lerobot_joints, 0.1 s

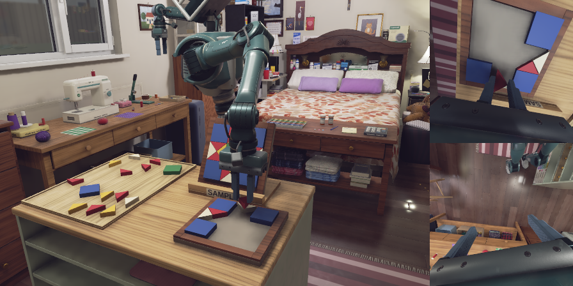R joints -8 122 32 111 -53 97 -145, 343 -330 380, 0 0 -100, 0 100 0, 110. L joints 69 139 -121 74 -56 55 -10, -135 694 68, 1 -1 -100, 94 -34 1, 27. Torso joints 459. Base. Camera -173 1464 461, 13 -94 -31, -99 -13 -3
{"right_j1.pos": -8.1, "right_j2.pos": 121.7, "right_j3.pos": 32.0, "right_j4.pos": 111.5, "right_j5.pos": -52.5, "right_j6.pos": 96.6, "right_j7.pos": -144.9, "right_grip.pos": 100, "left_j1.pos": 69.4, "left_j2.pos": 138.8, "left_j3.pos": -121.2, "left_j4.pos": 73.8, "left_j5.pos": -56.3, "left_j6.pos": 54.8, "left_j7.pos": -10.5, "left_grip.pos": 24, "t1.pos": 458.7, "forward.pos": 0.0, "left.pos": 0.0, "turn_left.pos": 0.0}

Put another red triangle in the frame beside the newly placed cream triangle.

{"right_j1.pos": -8.1, "right_j2.pos": 121.7, "right_j3.pos": 32.0, "right_j4.pos": 111.5, "right_j5.pos": -52.6, "right_j6.pos": 96.6, "right_j7.pos": -144.9, "right_grip.pos": 100, "left_j1.pos": 71.7, "left_j2.pos": 137.5, "left_j3.pos": -123.4, "left_j4.pos": 70.3, "left_j5.pos": -56.4, "left_j6.pos": 54.7, "left_j7.pos": -12.0, "left_grip.pos": 19, "t1.pos": 458.8, "forward.pos": -0.2, "left.pos": 0.0, "turn_left.pos": 0.0}
